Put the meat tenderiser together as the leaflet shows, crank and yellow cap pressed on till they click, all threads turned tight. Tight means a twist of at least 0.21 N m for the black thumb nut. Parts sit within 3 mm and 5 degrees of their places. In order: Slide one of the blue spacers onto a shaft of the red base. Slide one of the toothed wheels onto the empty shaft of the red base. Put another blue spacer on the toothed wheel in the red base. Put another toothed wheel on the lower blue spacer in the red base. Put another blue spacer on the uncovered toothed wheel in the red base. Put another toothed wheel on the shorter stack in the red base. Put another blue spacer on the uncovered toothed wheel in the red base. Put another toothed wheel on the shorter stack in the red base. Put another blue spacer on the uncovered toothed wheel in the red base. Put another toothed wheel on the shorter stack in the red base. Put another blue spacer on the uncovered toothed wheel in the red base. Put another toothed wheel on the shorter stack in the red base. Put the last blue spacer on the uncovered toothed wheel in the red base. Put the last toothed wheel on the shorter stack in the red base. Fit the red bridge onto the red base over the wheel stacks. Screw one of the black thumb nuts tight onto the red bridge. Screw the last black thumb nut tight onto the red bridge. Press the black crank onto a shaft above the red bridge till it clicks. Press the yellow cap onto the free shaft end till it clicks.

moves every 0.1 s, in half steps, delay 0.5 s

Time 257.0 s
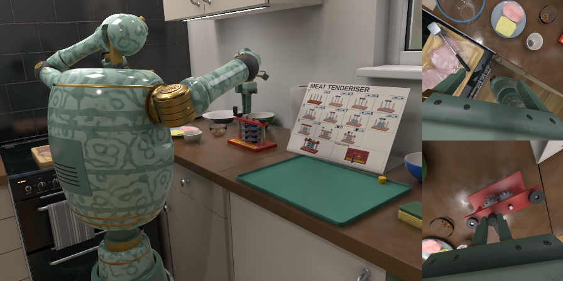C516 R531578620499600501535501406021e524526548 L400547638518596523578500437110e325524627

R500518500
R500514500
R500518500
R500522500
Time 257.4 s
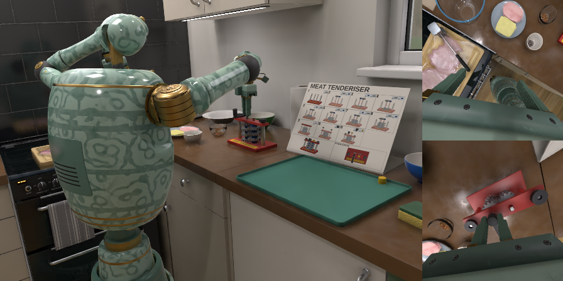C516 R531581620499600501534501406021e524528548 L400547638518596523578500437110e325524627

hold
hold
hold
R500508500
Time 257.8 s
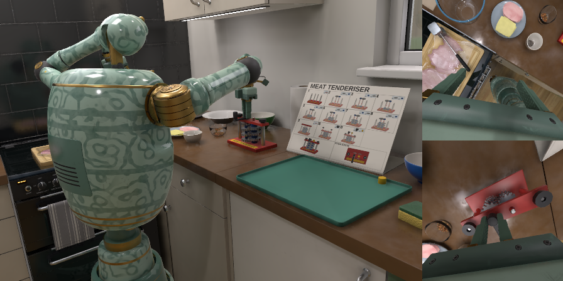C516 R531584620499600501534502406021e525529548 L400546637518596523578500437110e325524627

R500496500
R500494500
hold
hold
hold
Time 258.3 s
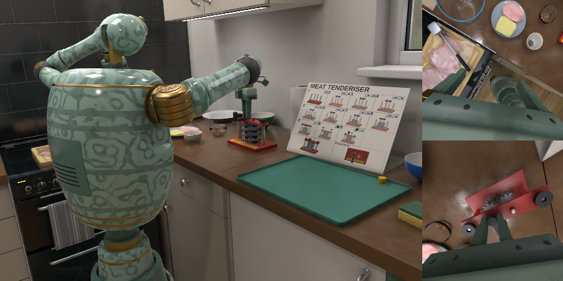C516 R531584620499600501534502406021e525529548 L400547637518596523578500437110e325524627

R500496500500500500510
R502492498
R508474485500506500500
R522456467500512500500
R541466439500518500500
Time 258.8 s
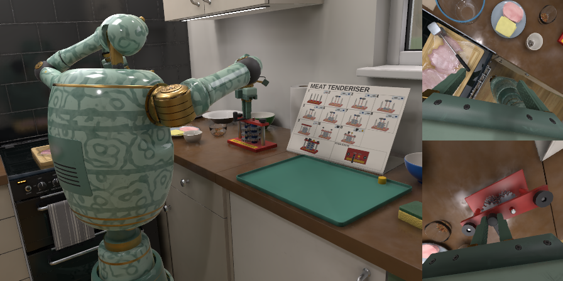C516 R531584620499600501534501406021e525529548 L400546638518596523578500437110e325524627

R558482413500524500500
R565500406500528500500
R566504408498528500503
R562506408498528500500
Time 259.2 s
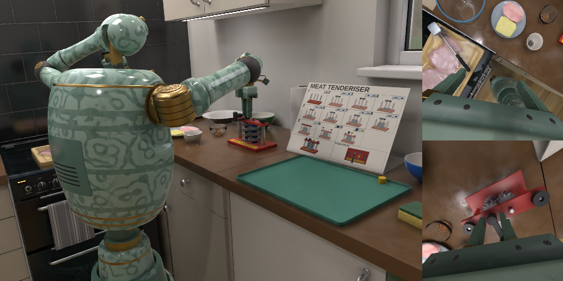C516 R531581619499600501533501405031e525528547 L400547638518596523578500437110e325524627

R561506406498528500500
R563512406498528500500
R562518408498528500500
R562522410498528500500
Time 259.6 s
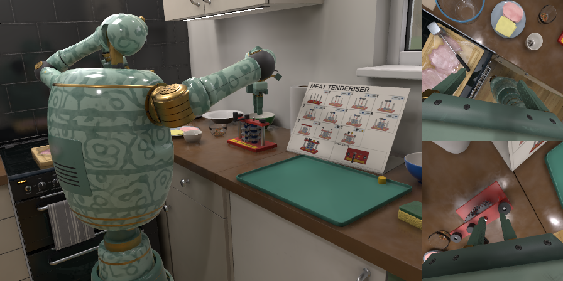C516 R543577603499600502516502401031e536524531 L400546637518596523578500437110e325524627

R562522410500526500500
R562522410500526500500
R562522410498528500500
R562522410498528500500
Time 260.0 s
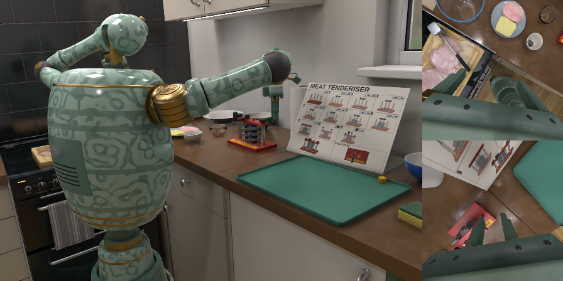C516 R556579584499600501496501400034e543525512 L400546638518596523578500437110e325524627

R562522410500528500500
R562522410500528498500
R562522410498528498500
R562522410498528500500
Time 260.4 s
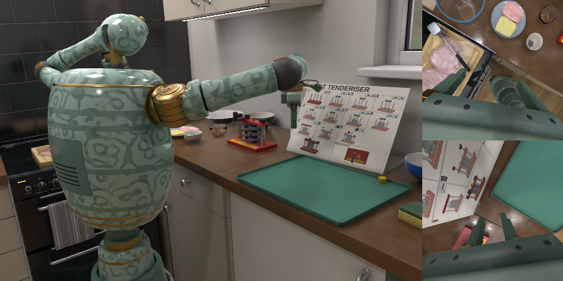C516 R570584564499600501476501403034e546529496 L400547638518596523578500437110e325524627

R562522410498526500500
R562522410500526498500
R562520410500528498500
R562522410500528500500
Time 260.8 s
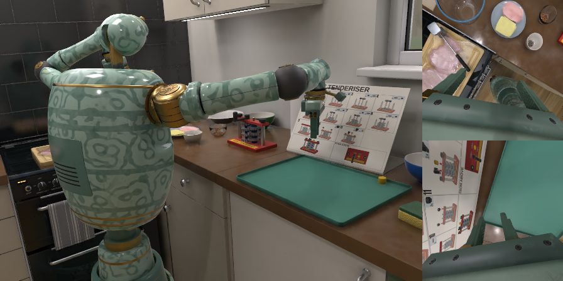C516 R583589545499600501456501410034e546533483 L400546638518596523578500437110e325524627

R562522412498528498500
R562522412498528498500
R558524415500526498500
R545534434500522498500
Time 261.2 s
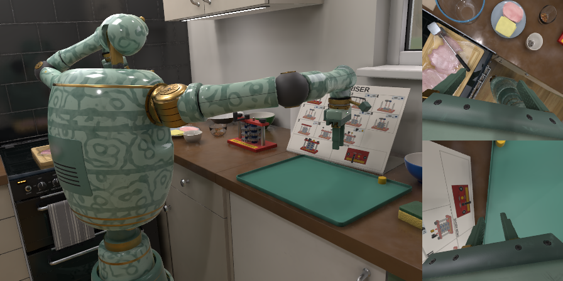C516 R597594526499600501438500421034e545537476 L400547638518596523578500437110e325524627

R529542458498516498500
R516530482498508498500
R505510495
R500500500500500500500
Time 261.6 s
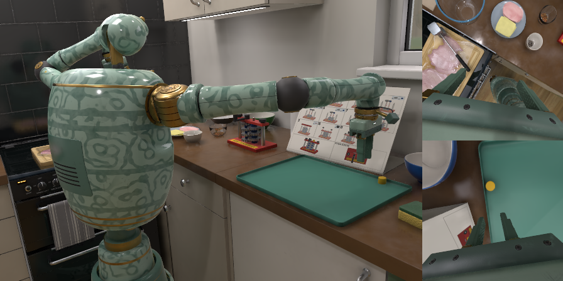C516 R610599506499600501423500436034e545540476 L400546638518596523578500437110e325524627

hold
hold
hold
hold
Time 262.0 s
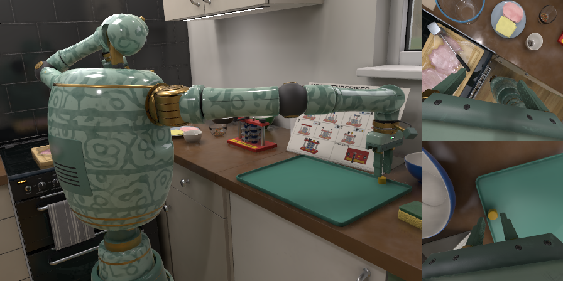C516 R617606496500600500416500446034e547544483 L400547638518596523578500437110e325524627

R500498500
hold
R500500502
hold
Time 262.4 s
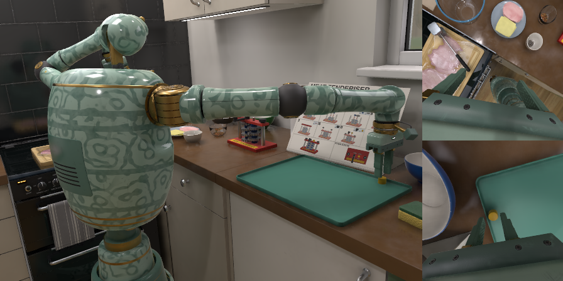C516 R617607496500600500416500446034e547545484 L400546638518596523578500437110e325524627

hold
R500498498
R500502496
R498510496
R498514496
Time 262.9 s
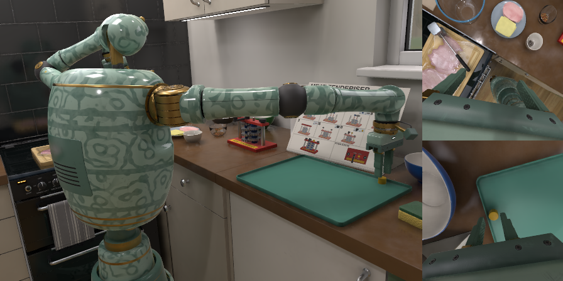C516 R617607496500600500416500446034e547545484 L400547638518596523578500437110e325524627

R498514496
R498510498
hold
hold
R500498500500500500479
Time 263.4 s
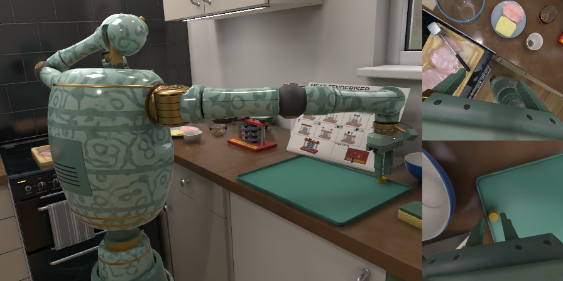C516 R617608496500600500416500446034e547545484 L400547638518596523578500437110e325524627

hold
hold
hold
R500494500
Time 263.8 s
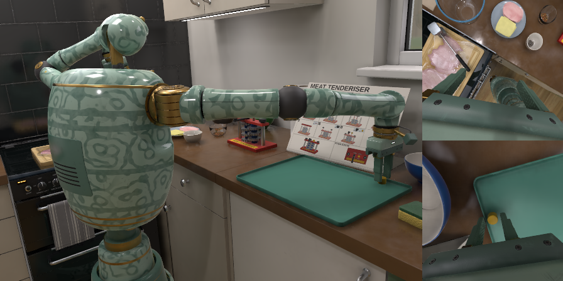C516 R617610495500600500416500446034e547546483 L400546638518596523578500437110e325524627

R498470502
R491446511500498500500
R472440536500490500500
R455450562500480500500
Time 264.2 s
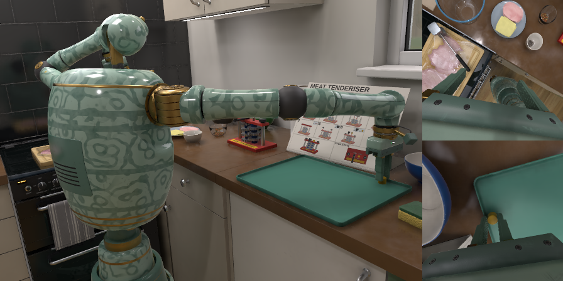C516 R617610496500600500416500446021e547546484 L400547638518596523578500437110e325524627

R445462579500474500500
R439474584502472502500
R438478586502472502500
R438478586500472502500
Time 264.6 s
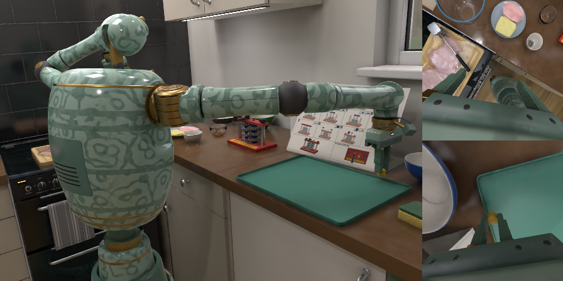C516 R616602498500600500416500445021e546543481 L400546638518596523578501437110e325524627

R438476588500472502500
R438476588500472502500
R440478586502472502500
R439478584502472502500
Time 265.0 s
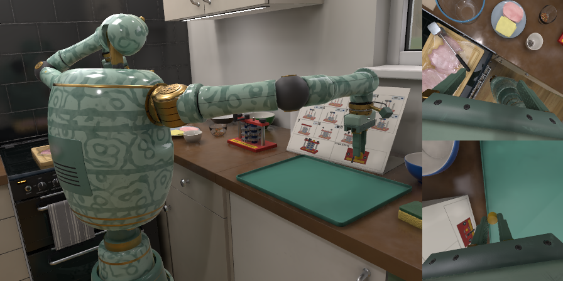C516 R604595514500600500429501430021e544538474 L400547638518596523578501437110e325524627

R440476586500472502500e503478542
R440476588500472500500e502474548
R438476588502472500500
R440478586502472502500
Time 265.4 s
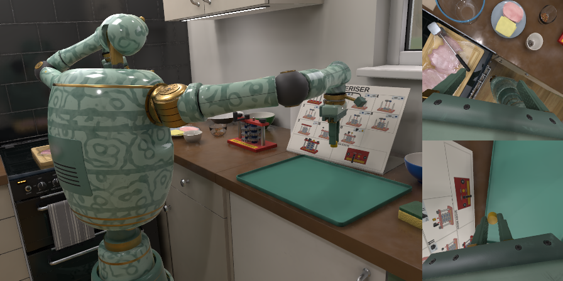C516 R591590533500600500445500417021e545536477 L400547638518596523578501437110e325524627

R440478586500472502500
R439478584500472500500
R439476584500472500500
R439476584502472500500
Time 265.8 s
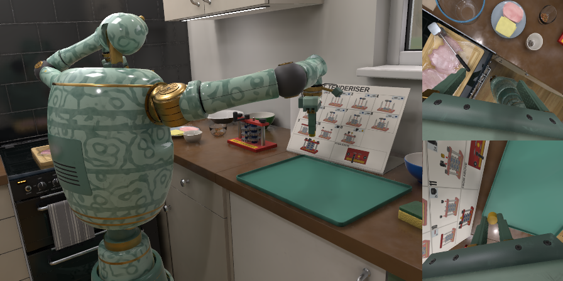C516 R578585551500600500463500407021e546531486 L400547638518596523578501437110e324523627

R440478586502472502500
R440478586500472502500
R438482586500472500500
R440486586502472500500
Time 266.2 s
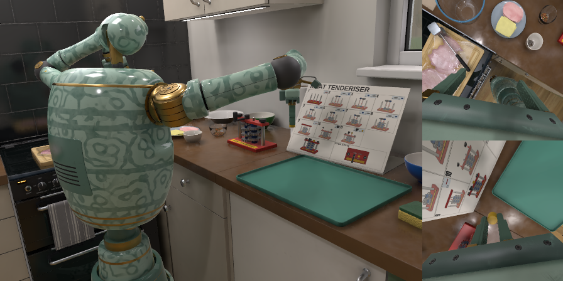C516 R565580570500600500484500401021e545527499 L400547638518596523578501437110e324524627

R440490586502472500500
R441494581502474500500
R453506564502478500500
R469516542502484500500
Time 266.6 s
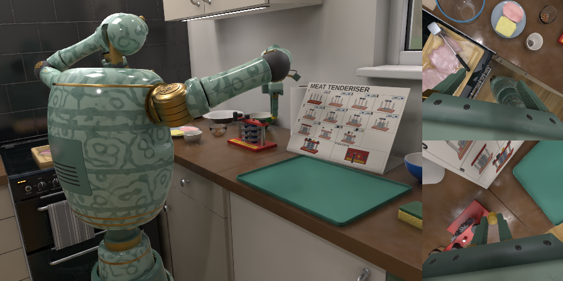C516 R552575588499600500505500400021e542524515 L400546638518596523578501437110e324524627

R486512520
R496504504500498500500
hold
hold
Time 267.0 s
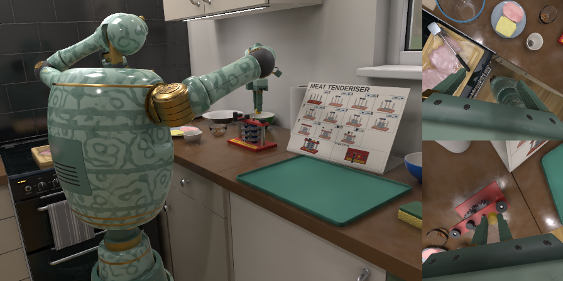C516 R539574606499600500525500403021e534522533 L400547638518596523578501437110e325524627

hold
hold
hold
R500498498
hold
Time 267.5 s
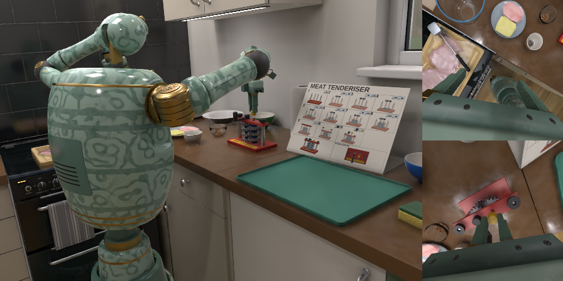C516 R536576610499600500530501405021e531524538 L400547638518596523578500437110e324524627

hold
R502502500
R502506500
R500512500
R498516500
R500520500
R500520500
R500520498
R500514498
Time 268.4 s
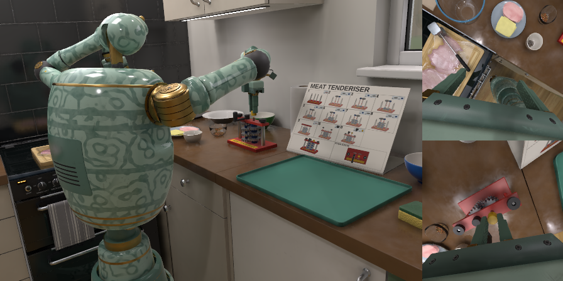C516 R537577610499600500530501405021e531524538 L400547638518596523578500437110e324524627

R500512498
R500518498
hold
hold
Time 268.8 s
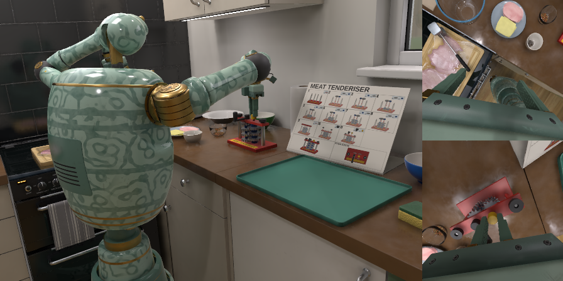C516 R537581611499600501530501404021e532526539 L400547638518596523578500437110e324524627

hold
R500504498
R500494498
R500490498
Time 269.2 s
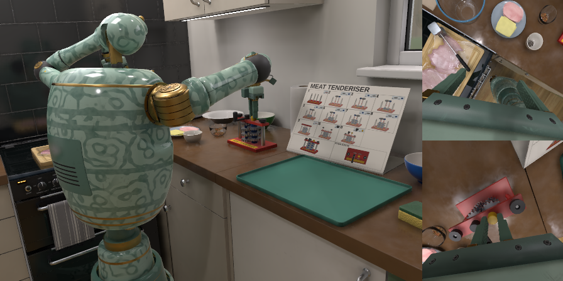C516 R537582611500600501530501405021e532527538 L400546638518596523578500437110e324524627

hold
hold
hold
R500492498502500500510
R500490498502500500509
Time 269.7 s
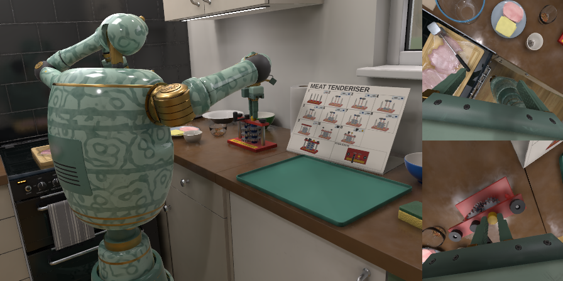C516 R537582611499600500530500404021e532527539 L400547638518596523578500437110e324524627

R500468496
R498444496
R488432481
R475438459498500500530
R462462434
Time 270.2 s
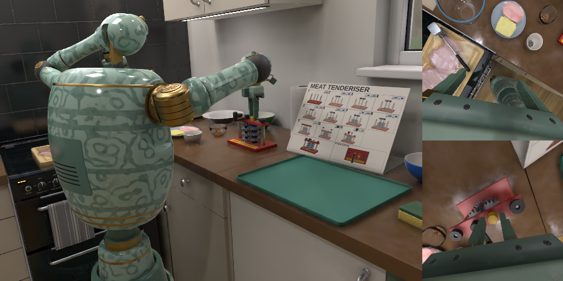C516 R537581611499600501530501405031e532527538 L400546638518596523578500437110e324524627

R454486419
R449498411
R449500411
R455500423
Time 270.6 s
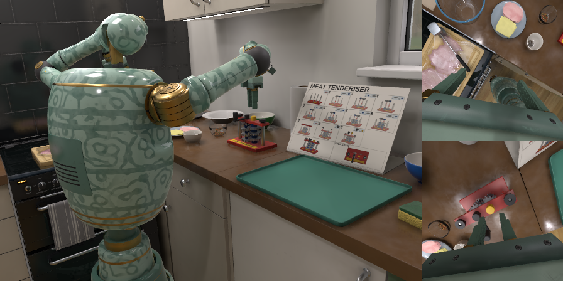C516 R535570608499600501530501405030e531521536 L400547638518596523578500437110e324524627

R464500438
R478500464
R492502487
hold
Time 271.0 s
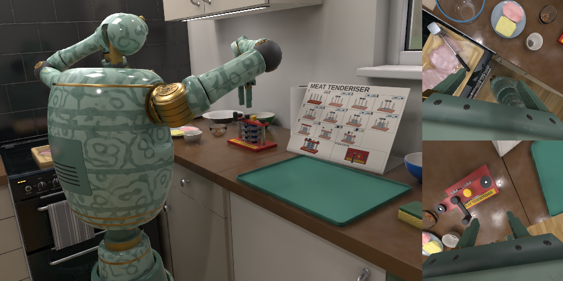C516 R525566591500600501530501405060e537517522 L400547638518596523578500437110e324524627

hold
hold
hold
hold
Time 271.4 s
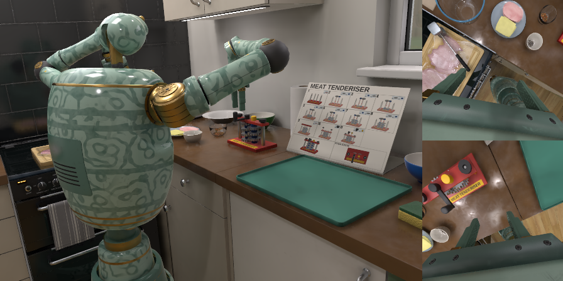C516 R519566580500600501530501405060e540517511 L400546637518596523578500437110e324524627

hold
hold
hold
hold
